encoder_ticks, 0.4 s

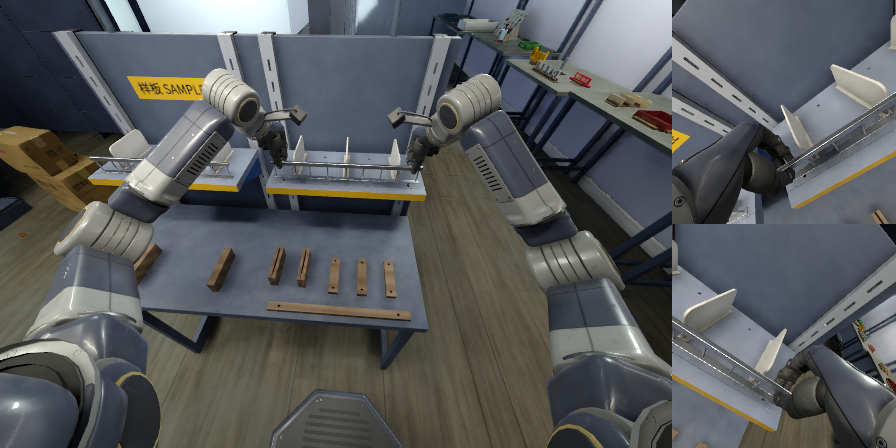R joints 25 78 -51 78 41 -91 34, 639 -151 343, 7 0 -100, 100 0 7, 4, tips 15 37 124, 24 56 125, 6 56 125, -10 43 56, -22 42 51. L joints 34 83 -59 79 50 -85 35, 639 200 342, 7 0 -100, -100 -2 -7, 4, tips 15 -36 124, 23 -55 125, 6 -55 125, -10 -43 56, -22 -41 51. Torso joints 544. Base. Camera 114 7 684, 67 6 -74, 8 -100 0
2328,2937,1463,2938,2509,1017,2439,4,15,37,124,24,56,125,6,56,125,-10,43,56,-22,42,51,2440,2988,1375,2949,2618,1081,2441,4,15,-36,124,23,-55,125,6,-55,125,-10,-43,56,-22,-41,51,544,0,0,2048

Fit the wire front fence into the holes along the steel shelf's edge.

2337,2918,1445,2947,2505,1035,2444,0,15,47,121,23,51,123,6,52,123,-10,43,55,-21,41,52,2448,2968,1354,2960,2608,1102,2450,0,15,-46,121,22,-50,123,6,-51,123,-10,-43,55,-21,-41,51,545,0,0,2048
